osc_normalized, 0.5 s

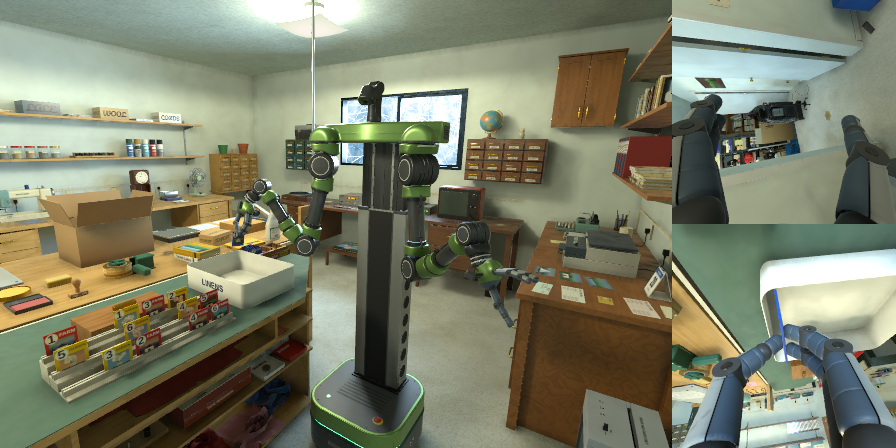R 300 -545 195, 45 10 -89, -4 100 9, 0, tips 0 -8 145, 12 7 147, -12 8 147. L 369 637 196, 55 78 -31, -18 -25 -95, 126, tips 0 75 145, 12 -74 147, -12 -74 147. Base. Camera 1345 730 587, -80 -56 -22, -57 82 1

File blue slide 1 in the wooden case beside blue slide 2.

[-0.231, -0.079, -0.009, 0.005, -0.018, 0.001, 1.00, 0.000, 0.000, 0.000, 0.000, 0.000, 0.000, 0.000, 0.000, 0.000, -0.001, -0.002, 0.002, 0.000, 0.000, 0.000, -1.00, 0.000, 0.000, 0.000, 0.000, 0.000, 0.000, 0.000, 0.000, 0.000, 0.000, 0.000, 0.000]
